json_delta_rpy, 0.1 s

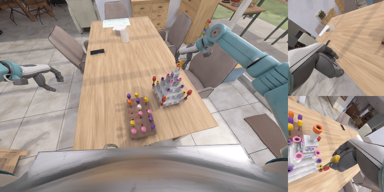R 604 -253 268, 0 -1 -100, 60 80 -1, 20, tips 15 29 124, 21 64 125, 4 65 124. L 419 401 319, 0 0 -100, -99 10 0, 41, tips 15 -19 124, 21 -75 126, 4 -75 125. Base. Head -2 57. Camera 112 -2 671, 54 -2 -84, -4 -100 0

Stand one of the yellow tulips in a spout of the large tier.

{"right": {"position": {"x": 0.7, "y": 0.2, "z": -2.2}, "rotation": {"roll": 1.0, "pitch": 1.0, "yaw": 0.0}, "grip": 0.06}, "left": {"grip": 0.44}}
